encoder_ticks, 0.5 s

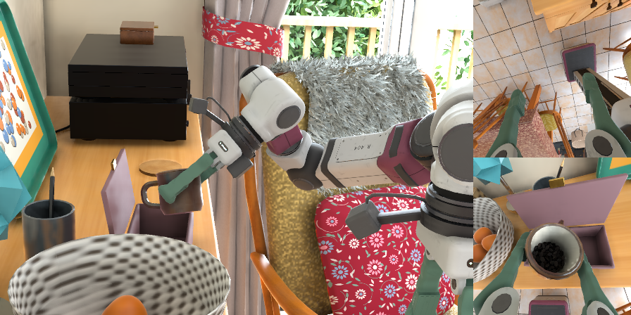R joints 40 52 120 -129 98 -120, 505 -235 134, 75 10 -65, -22 -89 -39, 68. L joints 13 133 120 -46 81 -155, 271 287 194, 0 0 -100, 0 -100 0, 100. Torso joints 672. Camera 526 849 565, -10 -94 -32, -100 9 4
2508,2635,3418,580,3168,683,68,2194,3565,3409,1529,2975,285,100,672

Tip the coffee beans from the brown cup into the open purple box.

2528,2571,3415,596,3179,748,59,2196,3562,3410,1527,2976,287,100,672
